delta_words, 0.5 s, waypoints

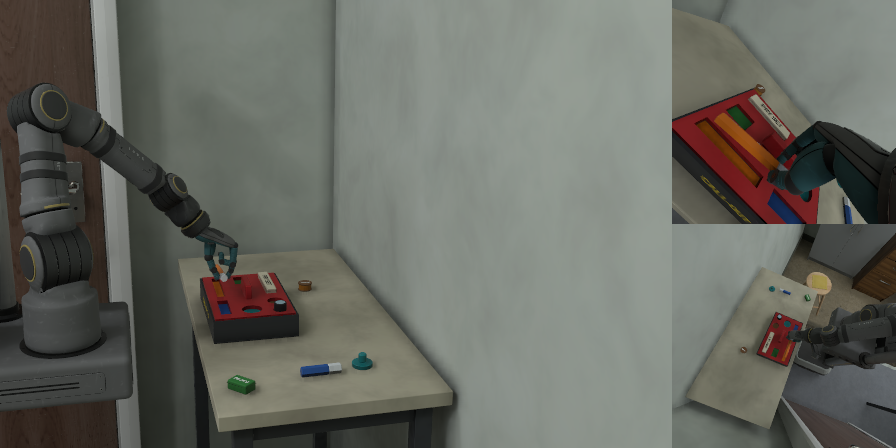R -234 606 1711, 2 100 -2, 97 -1 26, 3, tips 13 28 104, 13 50 105, 6 37 53. Base. Camera 703, 0 28 96, 100 -1 0

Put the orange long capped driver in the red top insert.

R left 6 down 17 tipaway 0 close 3t501514496i502488496m500500500 B500500500
